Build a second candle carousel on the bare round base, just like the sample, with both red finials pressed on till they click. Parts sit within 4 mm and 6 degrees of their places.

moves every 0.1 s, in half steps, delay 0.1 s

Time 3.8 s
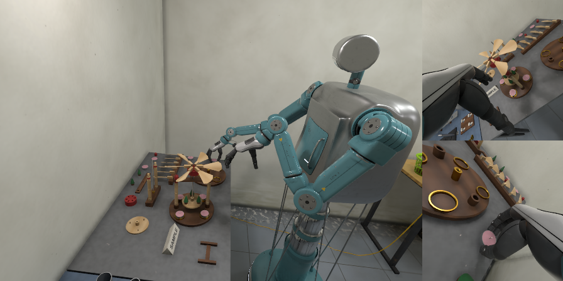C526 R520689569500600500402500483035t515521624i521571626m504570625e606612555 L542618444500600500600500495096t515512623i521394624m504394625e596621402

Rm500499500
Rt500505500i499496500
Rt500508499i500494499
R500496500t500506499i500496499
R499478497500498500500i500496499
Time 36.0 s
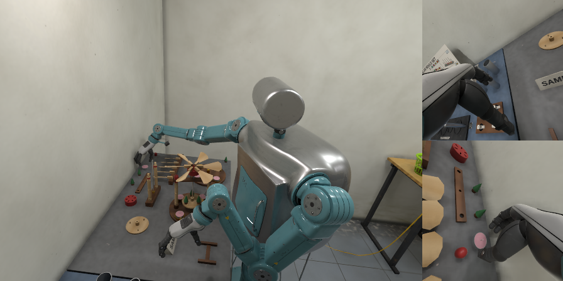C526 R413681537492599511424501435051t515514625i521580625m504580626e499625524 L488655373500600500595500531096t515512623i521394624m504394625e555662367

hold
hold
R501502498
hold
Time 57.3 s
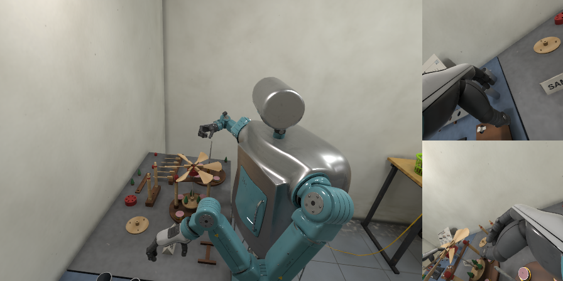C526 R500626527493520402401506508006t513517624i520536609m505538607e580633526 L478657367497600506600503510072t515497624i521410625m504410625e552660349

R470492504536494498500 L445500468509534501500t500488500i500511500m500512500e472460417
R470492504535494499500 L444496470510532499500t500490500i500512500m500512500e466454430
R470494504535494499500 L444496470508532498500t500491500i500507500m500510500
R471494502535494499500 L452494475506528497500t500493500i500506500m500505500
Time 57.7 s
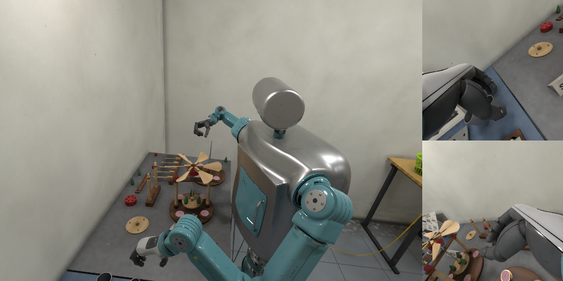C526 R494626528498545411400505505006t513517624i520536609m505538607e576627533 L466658361499599512599502485042t515482624i521425626m504425625e546652332

R470494499536494502500e475486520 L463494484504520498500t500497500i500504500m500503500
R470492496536496502500e470496515 L479496493503510499500t500501500i500502500m500501500
R471490495536498502500e476492514 L493498496502504501500t500495499i500505499m500503499
R470492492536500502500 Lt500498500i500501500m500501500
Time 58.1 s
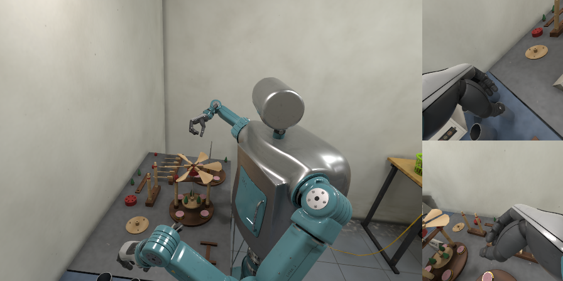C526 R487625528501569428400504502006t513517624i520536609m505538607e569623538 L458657357504599515595501470030t515477624i521431626m504431625e539646328

R471492490536502505500 Lt500496499i500503499m500501499
R470490488536502505500e480490511 Lt500501500i500498500m500499500
R471490486535502504500e472500509
R474486485536504502500e472492512
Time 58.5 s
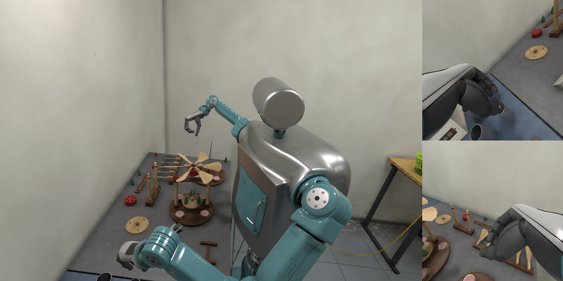C526 R482624527499584446400501503006t513517624i520536609m505538607e566621540 L458656356503599516595502470025t515473624i521434625m504432625e540646328

R476482486536506502500e478480515
R479478488535506499500e472480516 L500500500
R483474490536506498500e461480517
R486470492536506498500e456476516
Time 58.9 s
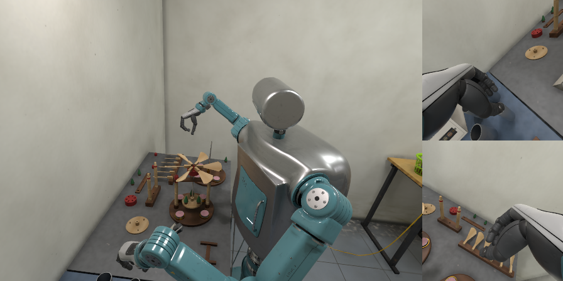C526 R476621525497595470400499506006t513517624i520536609m505538607e560618543 L458656356503599516595502470028t515474624i521432625m504432625e540646328

R491468492533506496500e458464517
R494470494528506495500e468460516
R496474495522506494500e471466514
R499484497514504496500
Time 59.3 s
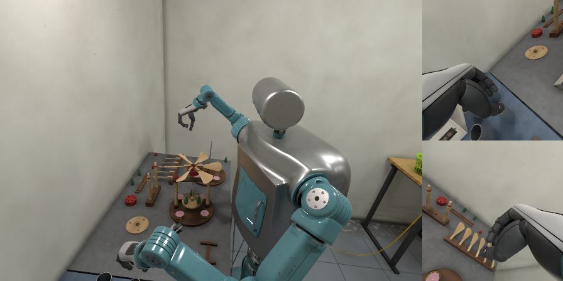C526 R474614524499600494401499511006t513517624i520536609m505538607e552611547 L458657356503599516595502470028t515474624i521432625m504432625e540646328

hold
R499500502
hold
B500500499
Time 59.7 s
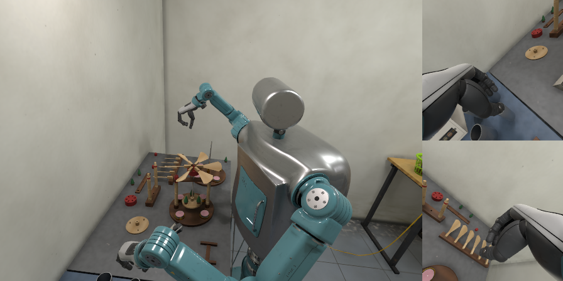C526 R474612524500600500401500513006t513517624i520536609m505538607e549608548 L458656356503599516595502470028t515474624i521432625m504432625e539646328

B500498491
B500494477
B500490461
B499487447
